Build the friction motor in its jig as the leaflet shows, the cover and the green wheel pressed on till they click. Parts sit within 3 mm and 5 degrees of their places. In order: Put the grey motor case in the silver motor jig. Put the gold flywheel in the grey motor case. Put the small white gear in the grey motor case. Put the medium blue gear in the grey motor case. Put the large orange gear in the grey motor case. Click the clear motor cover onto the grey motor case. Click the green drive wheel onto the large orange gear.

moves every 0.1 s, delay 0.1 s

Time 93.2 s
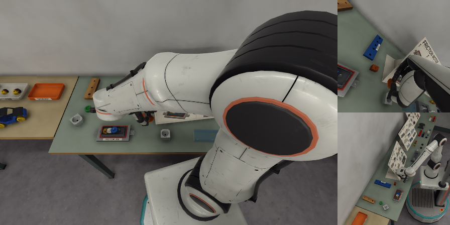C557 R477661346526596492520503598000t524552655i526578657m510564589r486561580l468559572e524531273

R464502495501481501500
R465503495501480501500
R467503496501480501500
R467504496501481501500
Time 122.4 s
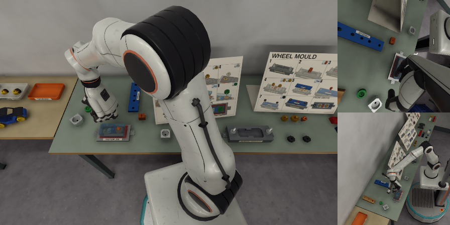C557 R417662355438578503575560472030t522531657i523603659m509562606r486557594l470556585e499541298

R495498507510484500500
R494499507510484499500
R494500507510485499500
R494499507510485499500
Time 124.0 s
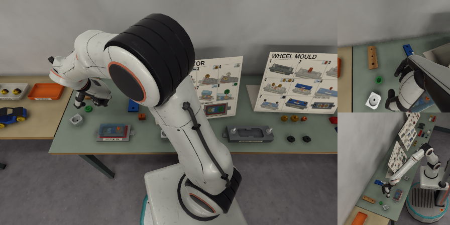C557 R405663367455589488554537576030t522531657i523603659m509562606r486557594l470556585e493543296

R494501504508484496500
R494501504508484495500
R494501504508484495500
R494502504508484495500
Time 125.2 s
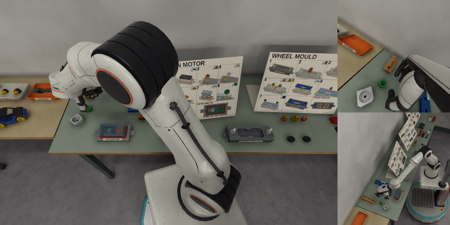C557 R399668373488599498488501599030t522531657i523603659m509562606r486557594l470556585e488546297

R496504501507484493500
R496504501507484493500
R496504500507484493500
R497504500507485493500
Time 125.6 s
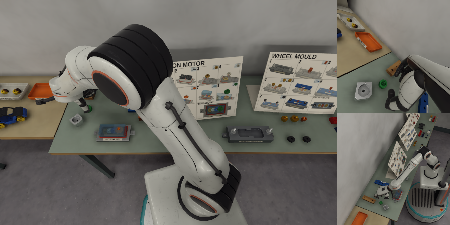C557 R397670374498600505466494594030t522531657i523603659m509562606r486557594l470556585e486547297

R497504500507485493500
R497505500507485493500
R497505500507485493500
R497505499507485492500
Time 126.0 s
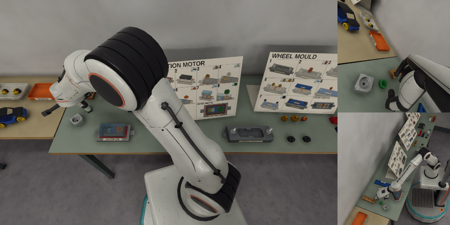C557 R396673375509598518441490580030t522531657i523603659m509562606r486557594l470556585e484548298

R497504499506485492500
R497504499506484492500
R498505500507484493500
R498506500507485493500
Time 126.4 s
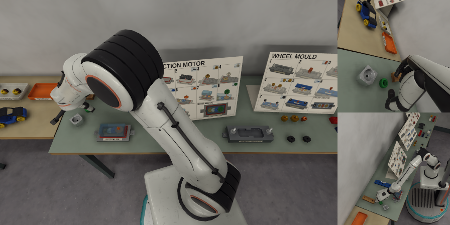C557 R395675376515594531422492562030t522531657i523603659m509562606r486557594l470556585e482550298

R498506499506486492500
R498505499506486492500
R498505500506487494500
R498505501505490495500
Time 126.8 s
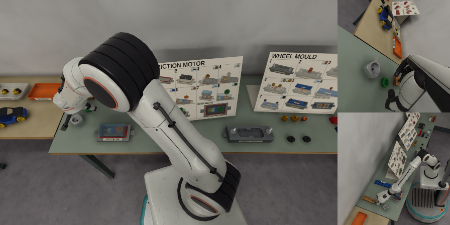C557 R394678377519589542411497546030t522531657i523603659m509562606r486557594l470556585e481551299

R498506501503492496500
R499507501501496498500
R500508502
R500505501
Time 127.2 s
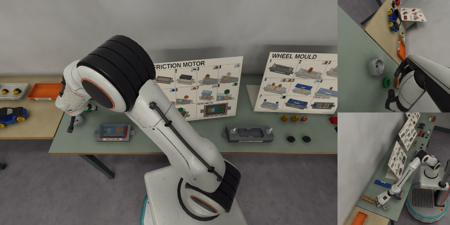C557 R393681378519586547407500537030t522531657i523603659m509562606r486557594l470556585e479553300

hold
hold
R501498499
hold
hold
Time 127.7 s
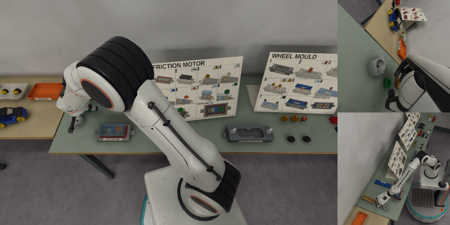C557 R392682378519586547407500538030t522531657i523603659m509562606r486557594l470556585e478554301

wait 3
R502506500501500500500
R503512500
R502513499
R501508500
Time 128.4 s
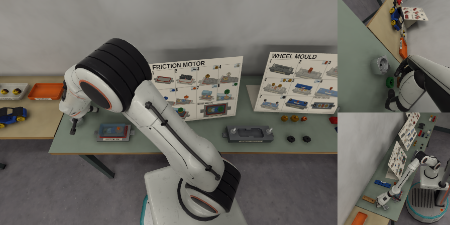C557 R393686378519586548407500538030t522531657i523603659m509562606r486557594l470556585e477555301

R501504499
hold
hold
R501499500
Rt501503498i501497498
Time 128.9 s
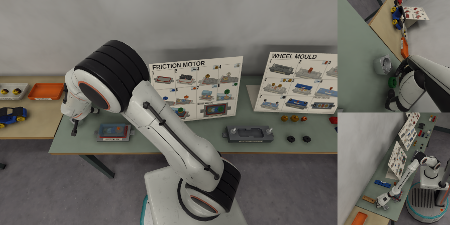C557 R393688378519586548407500538030t522531657i523603659m509562606r486557594l470556585e476556302

Rt501505498i501495498
Rt501504498
Ri500496499
Ri500494500
Rt501504500
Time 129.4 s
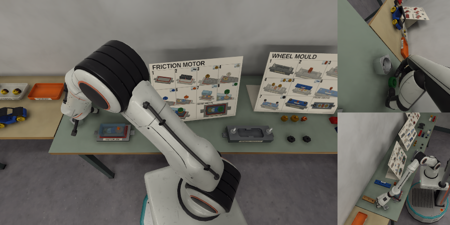C557 R393688378519586548407500538023t524535655i524597657m509562606r486557594l470556585e476556302

Rt501505500i501495500
Rt500500499i500499499
Rt500501499i501497498m500500499r500500498l500500499
Rt500503498i501494497m500500495r500500496l500500496
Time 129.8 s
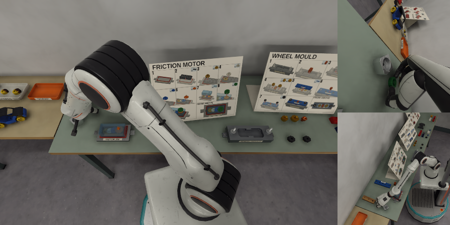C557 R393688378519586548407500538019t524537655i524593657m509562605r486557594l470556585e476556302

Rt500506499i501494498r500500496l501500496
Rm500500495r500500496l501501496
Rt501507499i501494499m500500496r500500496l501501496
Ri501494498m500500496r500500496
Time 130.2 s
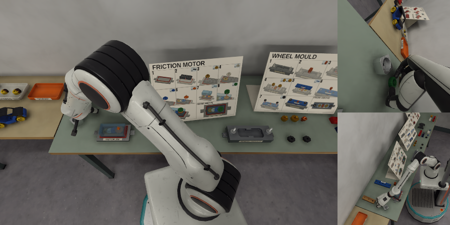C557 R393688378519586548407500538018t524537654i525592656m509562600r486557590l470556580e476556302

Rm500500496r500501496l500501497
R502497499t500506498m500500496r500501496l500501497
R503491498m500500496r500501496l500501497
R505484497m500500496r500501497l500501497
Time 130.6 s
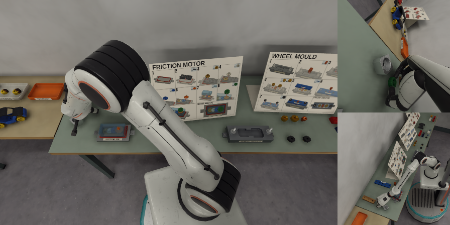C557 R393687378519586548407500538018t524538655i525592657m509562594r486557584l470558576e476556302

R510476493501501500500
R517469489501503500500m500501497r499502498l500501498
R523464485500505500500
R528464482500507501500
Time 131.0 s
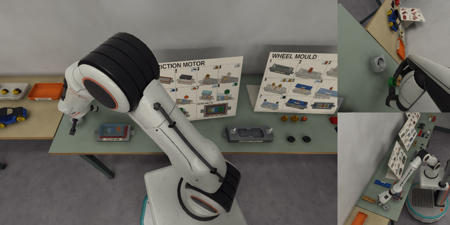C557 R397678375519585548408499539018t524538655i525592657m509562590r486559581l469559573e482549298

R534470478500509500500m500501500r500502499
R540477475500510499500
R543486473499511498500
R544493472498511498500
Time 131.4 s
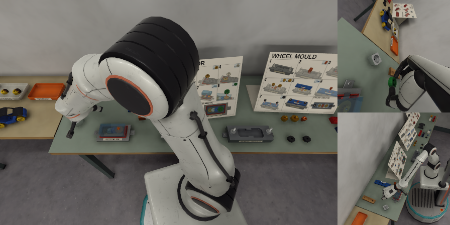C557 R411664366523585547413497549018t524538655i525592657m509564589r486561580l469559572e496539288

R544498472498511497500
R544500474498511497500
R540503476499510498500
R535506478499509499500
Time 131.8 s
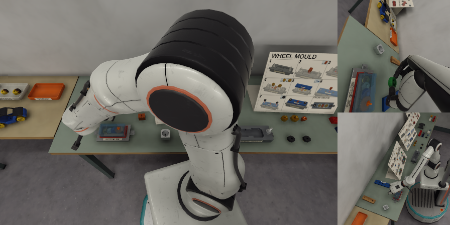C557 R430662353531586541422499562018t524538655i525592657m509564589r486561579l469559572e508534280

R527512483499506498500
R518516490499503498500
R509515495
R504511498
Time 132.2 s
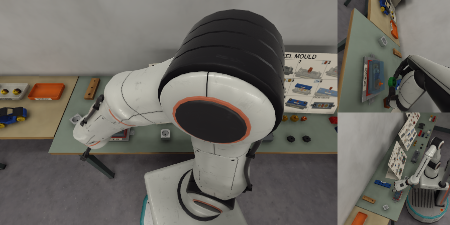C557 R442667346535586538427499569018t524538655i525592657m509564589r486561579l469559572e512533277

hold
R501502500
hold
hold
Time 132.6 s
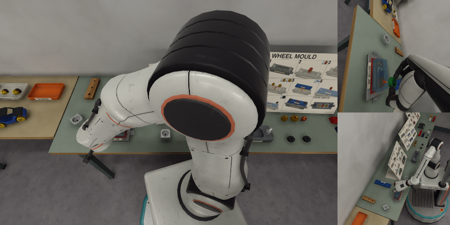C557 R443670345536586537428500569018t524538655i525592657m509564589r486561579l469559572e510534278

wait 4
R501499499t501510497i501490497m500500501r499500501l501500501
R501500497t502515495i502486494
R500502495i502485494
R499502495t502516495i503484494r500500499
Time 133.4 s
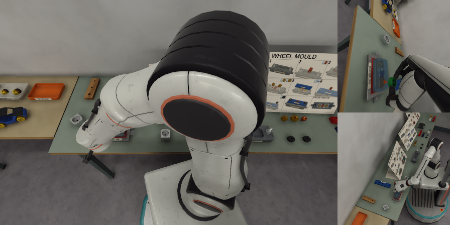C557 R443670345536586537428500569018t524538654i524591657m509564590r485561580l469559573e510534278

R500502496m500500499l500500499
R501503498
R501505500
R501505500
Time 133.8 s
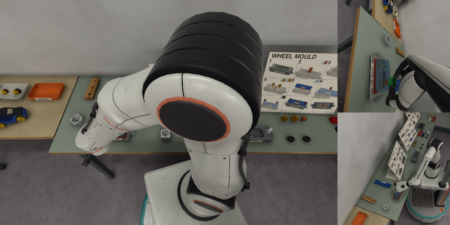C557 R442671343536586537428500569017t524539655i525591657m509564589r486561580l469559572e508534278

R501504500
R501504500
R501505500
R501505500
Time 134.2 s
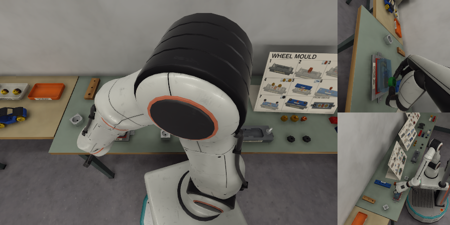C557 R442674343536586537428500569017t524539655i525591657m509564589r486561580l469559572e506534279

R501504500
R501503500
R501503500
R501499500
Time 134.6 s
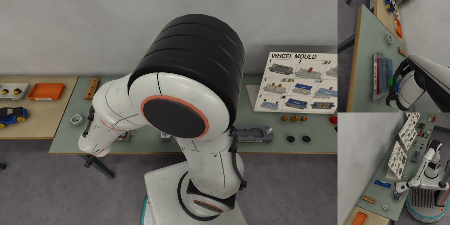C556 R442675343535586537428500569017t524539654i525591657m509564589r486560580l469559572e505535279

hold
hold
hold
hold
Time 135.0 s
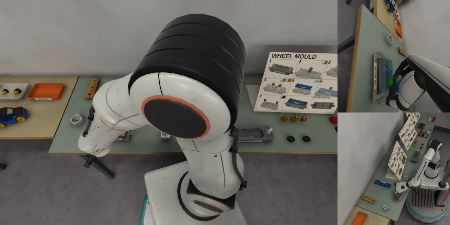C557 R442675343535586537428500569017t524539654i525591657m509564589r486561580l469559572e505535279

hold
R502503500
R502505500
R502506500
R502508500
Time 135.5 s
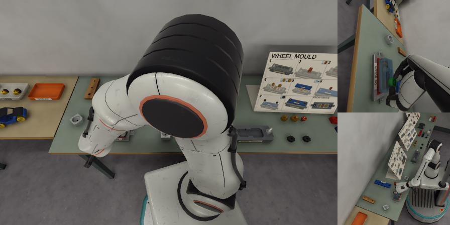C556 R442676343535586537428500569017t524539654i525591657m509564589r486561580l469559572e504535279

R502509500
hold
R503508500
hold
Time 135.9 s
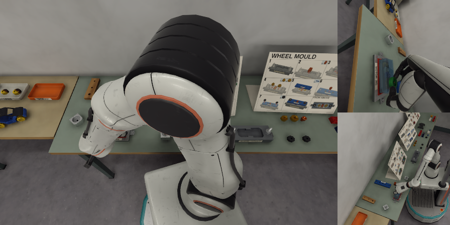C556 R441676343535586537428499569017t522539653i525591656m509564589r486561580l469559572e504535280

hold
hold
R503505501t501508498i501492497
R503502501t501500500i500499500
R503499500t500499500i500501500
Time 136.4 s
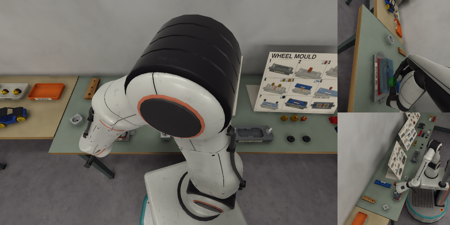C556 R442676343535586537428500569018t522538653i524591656m509564589r486561580l469559572e504535280

R502497500t500499500i500501500
R501497500t500498500i500501500
Rt500497501i500502500
R501497500t500492508i498510502m500499506r500500504l501498504
